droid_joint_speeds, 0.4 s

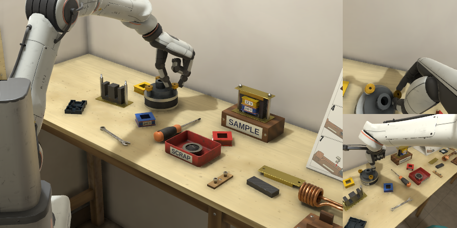R joints 29 29 82 -50 55 51, 644 -422 86, 1 0 -100, 25 -97 1, 9, tips 20 46 176, 23 87 177, 10 64 89, -14 61 79, -31 59 72. Torso joints 371. Base. Camera -1066 -263 799, 90 -8 -43, -8 -100 1

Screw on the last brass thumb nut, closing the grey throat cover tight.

[0.21, -0.14, 0.19, 0.90, -0.67, -1.27, 0.91, -0.009, -0.029, 0.005, -0.001, 0.028, 0.006, 0.000, 0.000, 0.000, 0.000, 0.000, 0.000, 0.000, 0.000, 0.000, 0.000, 0.000, 0.000, 0.000]
